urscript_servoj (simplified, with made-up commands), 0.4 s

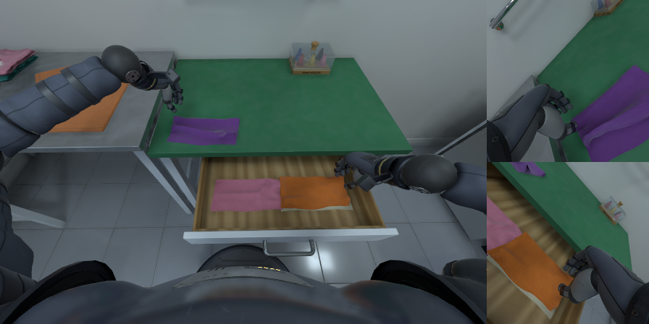R joints 43 92 -68 139 43 -47 51, 374 -306 769, -4 -1 -100, 97 23 -4, 27, tips 15 26 124, 21 68 125, 4 68 125, -12 69 122, -28 70 109. L joints 75 52 -73 100 59 -66 38, 613 226 852, 1 0 -100, -98 20 -1, 24, tips 15 -27 124, 21 -66 125, 4 -66 125, -12 -67 122, -28 -69 109. Torso joints 566. Base. Head 0 57. Camera 119 0 1263, 54 0 -84, 0 -100 0
right: servoj([0.7534, 1.6086, -1.1930, 2.4275, 0.7582, -0.8232, 0.8949])
right: rq_move(183)
right: set_thumb([0.015, 0.026, 0.124])
right: set_index([0.021, 0.068, 0.125])
right: set_middle([0.004, 0.068, 0.125])
right: set_ring([-0.012, 0.069, 0.122])
right: set_little([-0.028, 0.070, 0.109])
left: servoj([1.3026, 0.9006, -1.2724, 1.7433, 1.0272, -1.1465, 0.6690])
left: rq_move(192)
left: set_thumb([0.015, -0.027, 0.124])
left: set_index([0.021, -0.066, 0.125])
left: set_middle([0.004, -0.066, 0.125])
left: set_ring([-0.012, -0.067, 0.122])
left: set_little([-0.028, -0.069, 0.109])
set_torso([0.566])
set_base([0.000, 0.000, 0.0000])
set_head([-0.0015, 1.0015])

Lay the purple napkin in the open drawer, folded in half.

right: servoj([0.9529, 1.3616, -1.0781, 2.4513, 0.9730, -1.2146, 0.8980])
right: rq_move(195)
right: set_thumb([0.015, 0.028, 0.124])
right: set_index([0.021, 0.066, 0.125])
right: set_middle([0.004, 0.067, 0.125])
right: set_ring([-0.012, 0.067, 0.122])
right: set_little([-0.028, 0.069, 0.109])
left: servoj([1.2967, 0.8959, -1.2739, 1.7284, 1.0248, -1.1362, 0.6607])
left: set_index([0.021, -0.066, 0.126])
left: set_middle([0.004, -0.067, 0.125])
left: set_little([-0.028, -0.070, 0.109])
set_base([0.000, 0.000, 0.0001])
